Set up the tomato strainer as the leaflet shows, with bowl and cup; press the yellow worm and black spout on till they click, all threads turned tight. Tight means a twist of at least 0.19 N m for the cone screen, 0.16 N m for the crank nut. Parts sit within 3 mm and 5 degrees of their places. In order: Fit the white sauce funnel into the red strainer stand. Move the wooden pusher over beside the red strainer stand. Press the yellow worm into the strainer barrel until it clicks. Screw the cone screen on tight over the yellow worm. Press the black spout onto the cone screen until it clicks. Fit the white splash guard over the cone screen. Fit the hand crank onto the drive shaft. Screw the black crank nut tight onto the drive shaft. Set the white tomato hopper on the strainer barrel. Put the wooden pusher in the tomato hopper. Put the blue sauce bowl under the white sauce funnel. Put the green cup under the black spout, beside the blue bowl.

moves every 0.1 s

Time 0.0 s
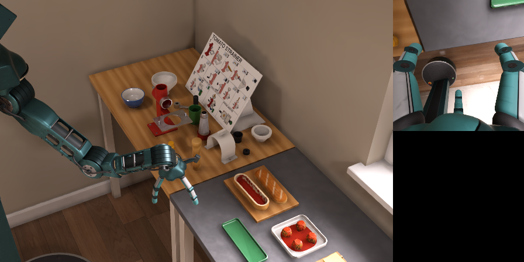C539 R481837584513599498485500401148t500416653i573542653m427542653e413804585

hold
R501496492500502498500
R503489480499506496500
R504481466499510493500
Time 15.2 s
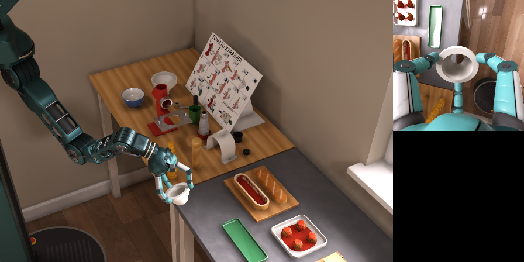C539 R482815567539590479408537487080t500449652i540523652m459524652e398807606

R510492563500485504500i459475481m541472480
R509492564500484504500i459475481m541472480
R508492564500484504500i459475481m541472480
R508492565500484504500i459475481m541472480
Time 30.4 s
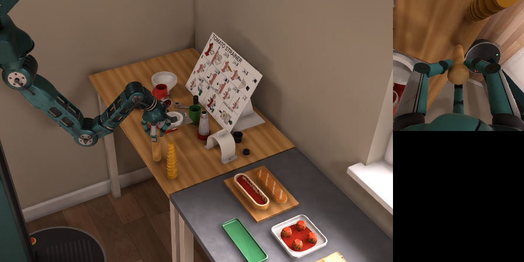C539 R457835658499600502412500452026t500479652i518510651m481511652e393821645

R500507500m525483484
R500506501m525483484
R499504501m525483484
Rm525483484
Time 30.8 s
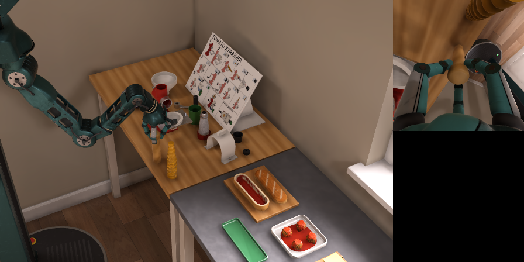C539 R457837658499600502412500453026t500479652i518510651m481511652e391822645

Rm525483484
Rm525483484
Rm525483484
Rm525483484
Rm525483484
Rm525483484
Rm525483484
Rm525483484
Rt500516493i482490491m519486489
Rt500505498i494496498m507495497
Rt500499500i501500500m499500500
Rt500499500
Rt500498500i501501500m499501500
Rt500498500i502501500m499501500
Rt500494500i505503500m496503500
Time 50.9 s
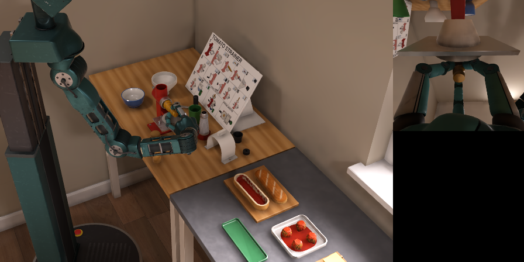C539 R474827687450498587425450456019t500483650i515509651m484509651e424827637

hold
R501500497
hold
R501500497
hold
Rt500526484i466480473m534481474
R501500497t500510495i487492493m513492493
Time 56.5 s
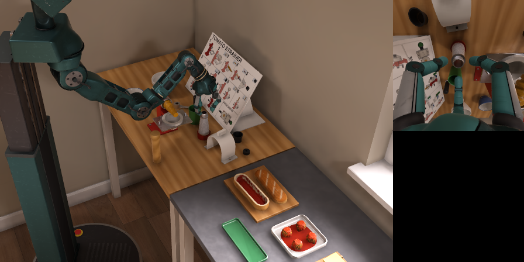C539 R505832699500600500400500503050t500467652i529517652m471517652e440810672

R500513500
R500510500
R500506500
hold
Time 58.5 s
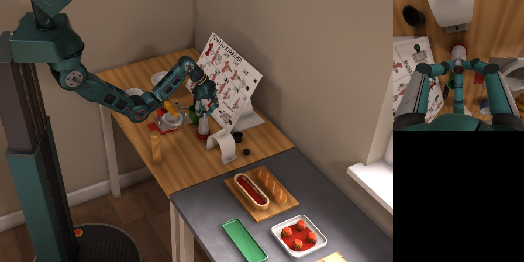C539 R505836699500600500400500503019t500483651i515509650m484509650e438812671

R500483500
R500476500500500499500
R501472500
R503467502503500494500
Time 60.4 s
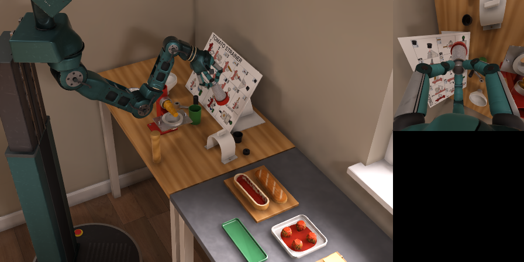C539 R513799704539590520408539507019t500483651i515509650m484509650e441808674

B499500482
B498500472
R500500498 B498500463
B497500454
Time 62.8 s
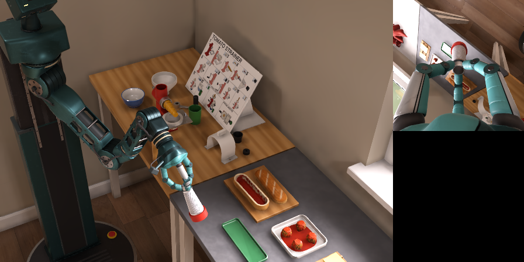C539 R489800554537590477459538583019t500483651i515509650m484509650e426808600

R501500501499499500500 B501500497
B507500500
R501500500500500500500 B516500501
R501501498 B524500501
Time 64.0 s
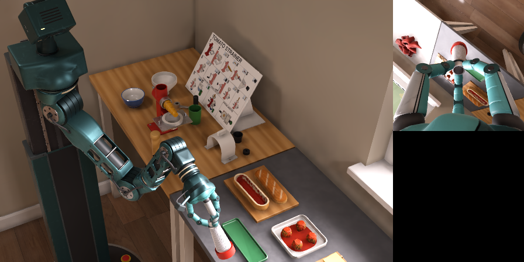C539 R513800515537590476458539582019t500483651i515509650m484509650e449808560

B569500501
B570500501
B570500501
B569500501
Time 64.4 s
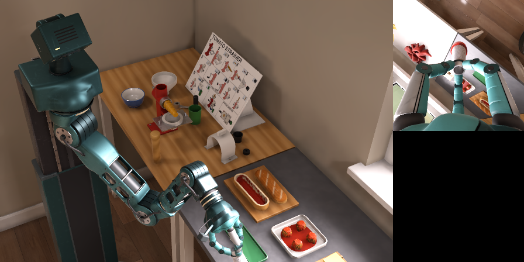C539 R529800489537590477458539582019t500483651i515509650m484509650e465808534

B567500500
B564500500
B560500501
B556500501
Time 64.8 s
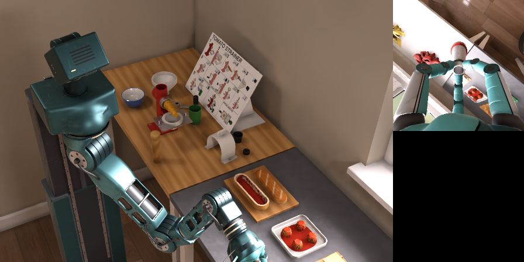C539 R544800464537590477458539582019t500483651i515509650m484509650e480808510

B550500501
B544500500
B538500500
B531500500
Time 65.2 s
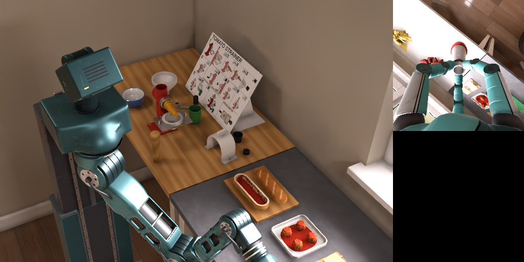C539 R554800447537590477458538582019t500483651i515509650m484509650e490808493

B523500501
B515500501
B507500500
B502500502
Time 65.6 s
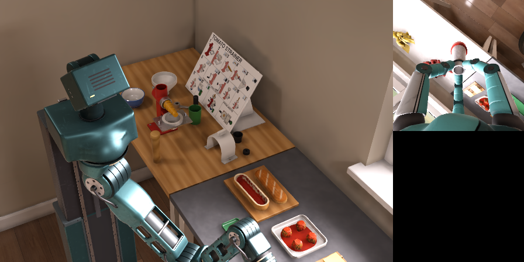C539 R558800441537590477458538582019t500483651i515509650m484509650e494808487

B500500508
B499500516
B500500524
R501500500 B500500531
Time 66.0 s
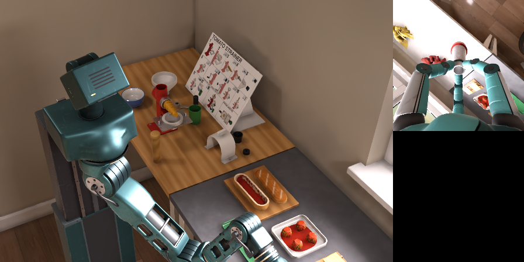C539 R562800447538590478454539580019t500483651i515509650m484509650e496808490

B500500538
R500499501 B500500545
R500499502t500535475i460477464m539476463 B500500551
Rm539476463 B500500557
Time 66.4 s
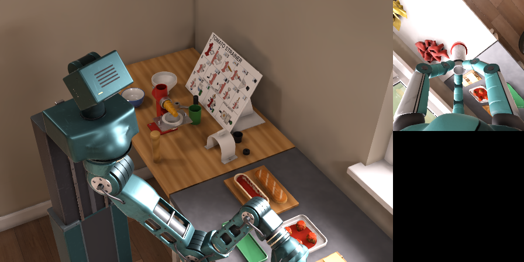C539 R572800466541590484444539573019t500483651i515509650m484509650e501808499

Rm539476463 B500500562
Rm539476463 B501500567
Rm539476463 B501500571
R500499501m539476463 B500500575
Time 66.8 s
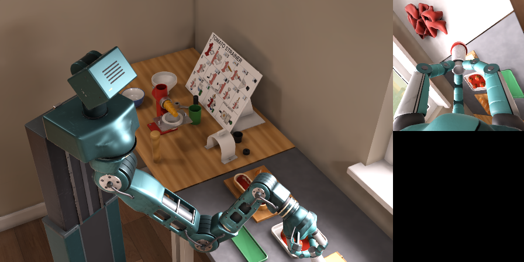C539 R583800497543590492430539560019t500483651i516509650m484509650e506808515

Rm539476463 B500500578
Rm539476463 B500500580
Rm539476463 B500500582
Rm539476463 B500500583
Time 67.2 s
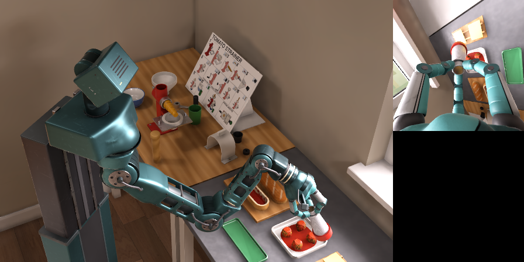C539 R586800536544590503418539542019t500483651i516509650m484509650e508808534

Rm539476463 B500500582
Rm539476463 B500500581
Rm539476463 B500500580
Rm539476463 B500500579
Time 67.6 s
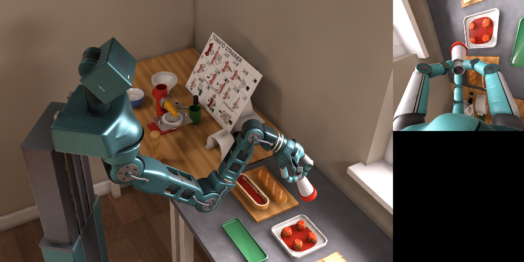C539 R580800575542590514410539520019t500483651i516509650m484509650e505808554

Rm539476463 B501500576
Rm539476463 B501500573
Rm539476463 B500500568
Rm539476463 B500500563
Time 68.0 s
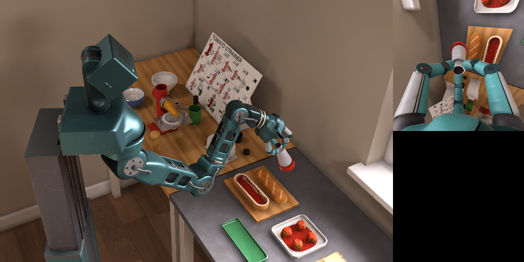C539 R567800608537590523408539499019t500483651i516509650m484509650e498808571

R499499499m539476463 B500500558
Rm539476463 B500500553
Rm539476463 B500500546
R501500499m539476463 B500500540
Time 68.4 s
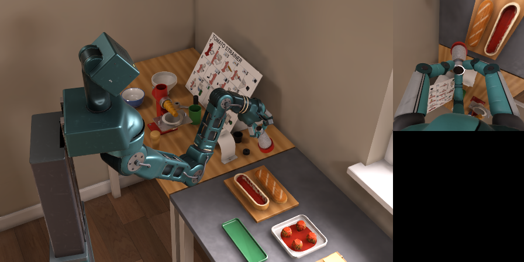C539 R553800629533590529409539484019t500483651i516509650m484509650e491808582

Rm539476463 B500500533
Rm539476463 B500500526
R500499499m539476463 B500500518
R501499498m539476463 B500500510
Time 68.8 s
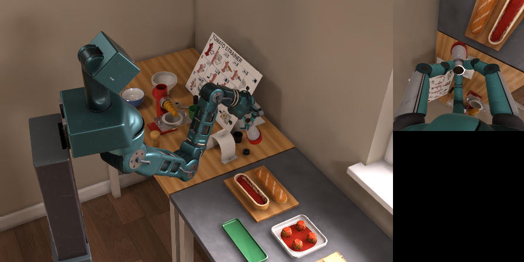C539 R544800639531590531411539477019t500483651i516509650m484509650e486808587

Rm539476463
Rm539476463
Rm539476463
Rm539476463
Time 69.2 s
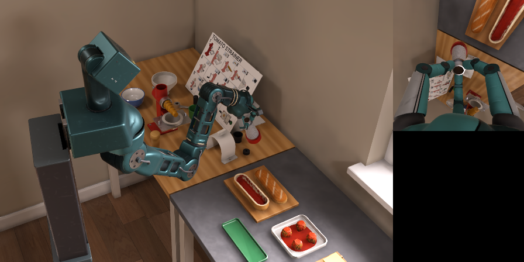C539 R544800639531590532411539476019t500483651i516509650m484509650e486808587

Rm539476463
Rm539476463
Rm539476463
Rm539476463
Rm539476463
Rm539476463
R498501500502499501500m539476463
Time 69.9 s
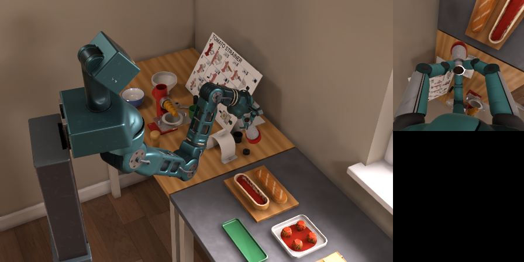C539 R544800640530590532411539476019t500483651i516509650m484509650e486808587

R492504501507496504500m539476463
R485508503513493508500m539476463
R478512503520490512500m539476463
R473515504524487515500m539476463
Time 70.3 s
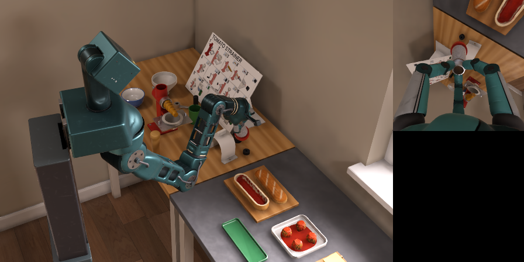C539 R536804642512583554409531473019t500483651i516509650m484509650e486814580

R469517504525486516500m539476463
R466518504526486517500m539476463
R464520504526487519500m539476463
R463522505526488519500m539476463
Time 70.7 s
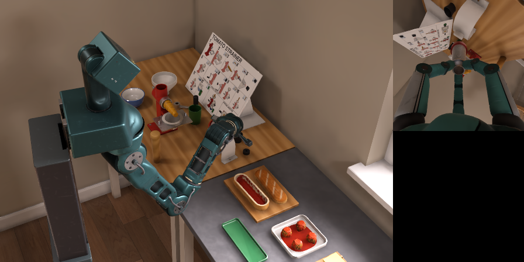C539 R520812644479556580409518464019t500483651i516509650m484509650e479825563

R461526507526489519500m539475463
R459529508525490520500m539475463
R456530510524491520500m539475463
R458527513521494518500m539475463
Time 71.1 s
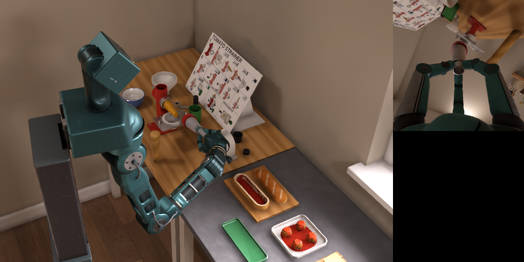C539 R501823648456515589411505455019t500483651i516509650m484509650e462833550

R466519517515497514500m539475463
R474510521509498509500m539475463
R481504524504499504500t499535474m539475463
R485500525m539475463
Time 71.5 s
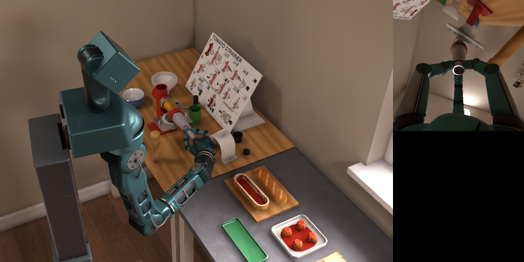C539 R490827657453500588412500453019t500483650i516509650m484509650e457834549

R487499525i460478465m539475464
R487499525m539475464
R488499522m539475463
R491499517m539475463
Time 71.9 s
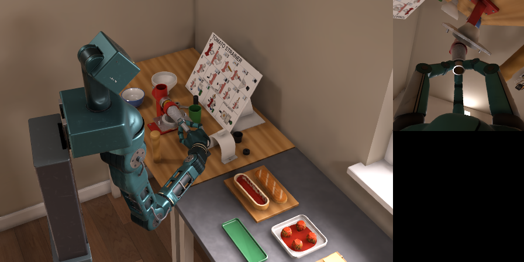C539 R484827667453500588412500453019t500483650i516509650m484509650e458833553

R495499508m539475463
R499499502m539475463
Rm539475463
Rm539475463
Rm539475463
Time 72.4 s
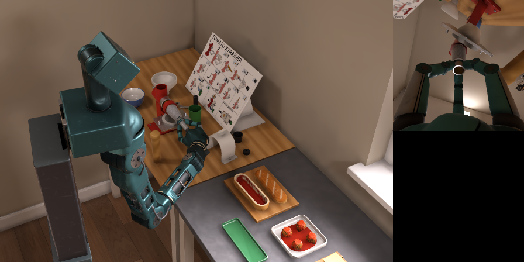C539 R483827669453500588412500453019t500483650i516509650m484509650e458833555

Rm539475463
Ri460478465m539475463
Ri460478465m539475463
Ri460478465m539475463
Ri460478465m539475463
Rt499534475i460478465m539475463
Ri460478465m539475463
R499500501i460478465m539475463
R498500505501499501500i460478465m539475463
R497500508502498501500i460478465m539475463
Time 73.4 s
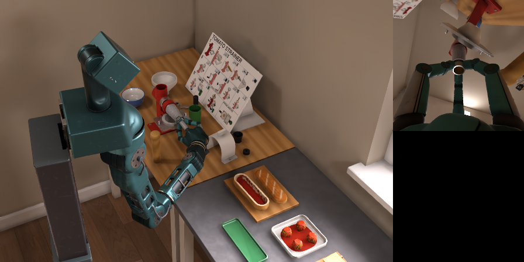C539 R483827670452499588412500452019t500483650i516509650m484509650e459833555

R497500507i460478465m539475463
R498500504i460478465m539475463
R498500503i460478465m539475463
R498499503t499534475i460478465m539475463
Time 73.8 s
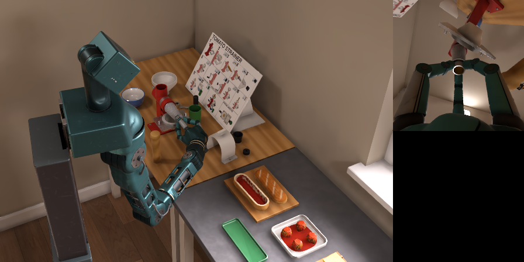C539 R481827672452499588412500452019t500483650i516509650m484509650e459832557

R498499503t499534475i460478465m539475463
R499499503t499534475i460478465m539475463
Rt499534475i460478465m539475463
Rt499534475i460478465m539475463
Rt499534475i460478465m539475463
Rt499534475i460478465m539475463
Rt499534475i460478465m539475463
Rt499534475i460478465m539475463
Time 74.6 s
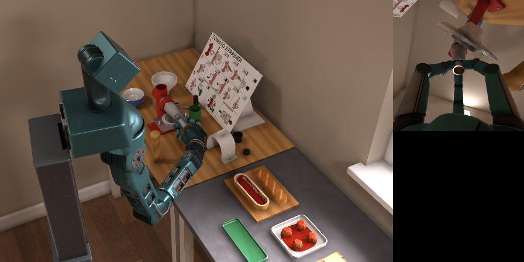C539 R481827673452499588412500452019t500483650i516509650m484509650e459832558

R499500500t499534475i460478465m539475463
Rt499534475i460478465m539475463
Rt499534475i460478465m539475463
Rt499534475i460478465m539475463
R500499501500500501500t499534475i460478465m539475463
R498499506499500502500t499534475i460478465m539475463
R495499508497499506500t499534475i460478465m539475463
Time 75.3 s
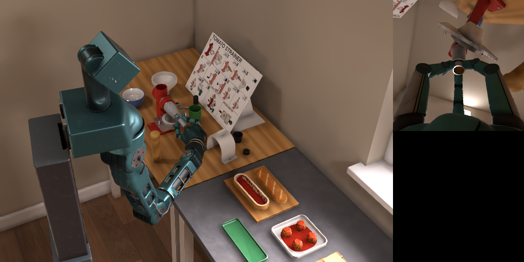C539 R481827674452499588413498452019t500483650i516509650m484509650e459832559

R496500505493499514500t499534475i460478465m539475463
R498500502488500523500t499534475i460478465m539475462
R498500502484500532500t499534475i460478465m539475462
R498500502480500538500t499534475i460478465m539475463
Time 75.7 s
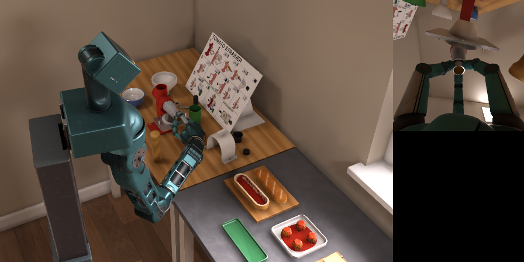C539 R480827675451498587419463454019t500483650i515509650m484509650e460831561

R499500502478500542500t499534475i460478465m539475462
R499500502477500544500t499534475i460478465m539475462
R498500502476500545500t499534475i460478465m539475462
R498500502476500545500t499534475i460478465m539475462
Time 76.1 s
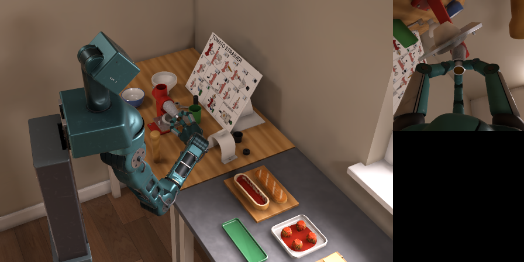C539 R480827675453499588462410478019t500483650i515509650m484509650e466828567

R499500502476500545500t499534475i460478465m539475462
R498500502476499545500t499534475i460478465m539475462
R498500502477499544500t499534475i460478465m539475462
R498500502477500544500t499534475i460478465m539475462
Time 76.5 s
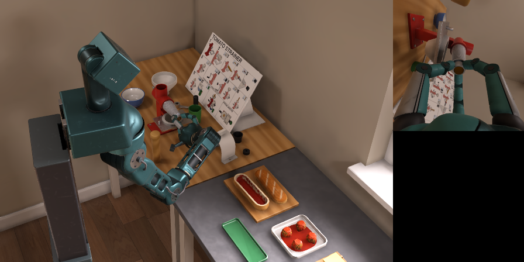C539 R479827675453500588526405514019t500483650i516509650m484509650e473823574

R498500502476500545500t499534475i460478465m539475462
R498500502476499545500t499534475i460478465m539475462
R498500502477499545500t499534475i460478465m539475462
R499500502477500545500t499534475i460478465m539475462
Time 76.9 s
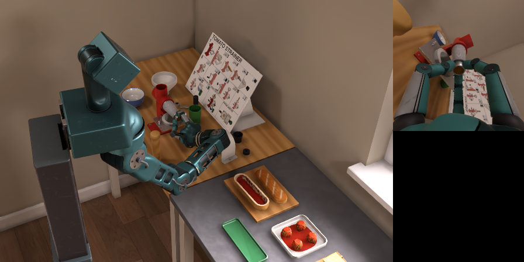C539 R479827675452501588577451542019t500483650i516509650m484509650e480817580

R499500502476500545500t499534475i460478465m539475462
R499500502476500545500t499534475i460478465m539475462
R499500502477500544500t499534475i460478465m539475462
R499500502477499545500t499534475i460478465m539475462
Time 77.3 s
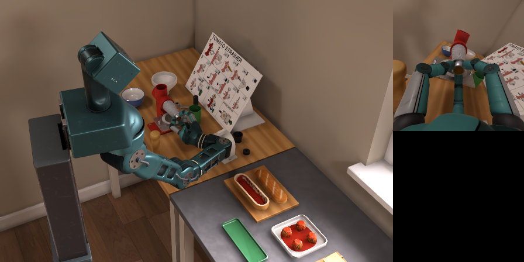C539 R479826675452501588585525546019t500483650i516509650m484509650e483813583

R499500502477500545500t499534475i460478465m539475462
R499500502477500545500t499534475i460478465m539475462
R499500502477500545500t499534475i460479466m540475462
R499500503477500545500t499534475i460479465m540475462
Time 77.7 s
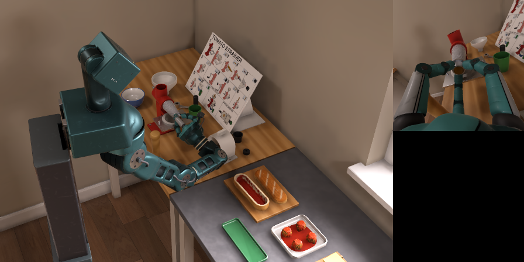C539 R479826676451501587547585526019t500483650i515509650m484509650e479816581

R499500502477500545500t499534475i460479466m540475462
R499500502477500545500t499534475i460479466m540475462
R499500502477500545500t499534475i460479466m540475462
R498500502477500545500t499534475i460479466m540475462
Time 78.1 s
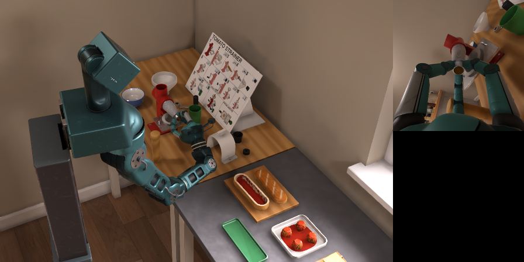C539 R480826676450500587484598490019t500483650i516509650m484509650e470825572

R498501502476500545500t499534475i460479466m540475462
R498501502477500544500t499534475i460479466m540475462
R498501502481501538500t499534475i460479466m540475462
R498500502486501528500t499534475i460479466m540475462
